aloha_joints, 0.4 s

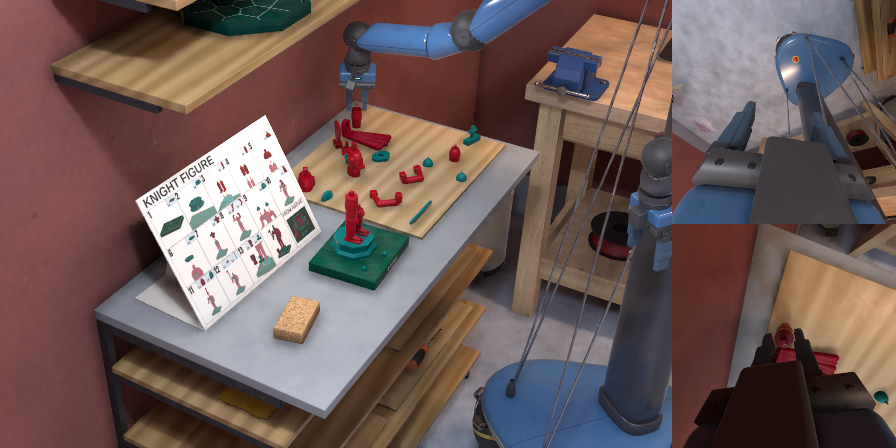R joints 52 37 44 -11 -75 62, 404 -699 938, -8 -20 -98, -93 38 0, 30. L joints -2 -49 144 0 -99 2, 132 215 1010, -7 1 -100, 0 -100 -1, 78. Torso joints 845. Base. Camera 1271 1485 2170, -29 -77 -57, -94 34 1
[-0.034, -0.861, 2.510, -0.005, -1.723, 0.035, 0.83, 0.909, 0.653, 0.760, -0.194, -1.310, 1.089, 0.32, 0.845, 0.000, 0.000, 0.000]

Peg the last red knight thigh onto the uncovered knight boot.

[-0.035, -0.861, 2.510, -0.006, -1.723, 0.036, 0.83, 0.908, 0.651, 0.761, -0.195, -1.310, 1.090, 0.00, 0.845, 0.000, 0.000, 0.000]
